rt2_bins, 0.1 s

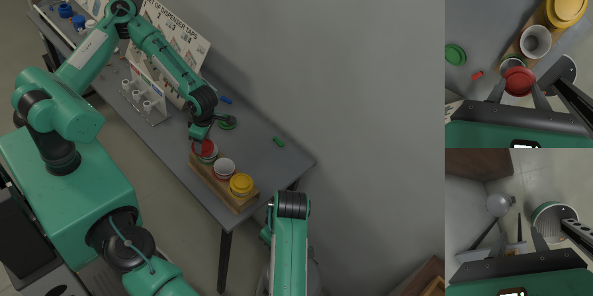R 404 -398 200, 0 1 -100, -100 0 0, 51. L 477 31 141, 0 1 -100, -87 -50 -1, 56. Base. Camera -11 -630 1189, 40 46 -79, 78 -62 4

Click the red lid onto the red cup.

0 128 128 128 128 128 128 137 134 111 129 128 128 128 128 128 128 128
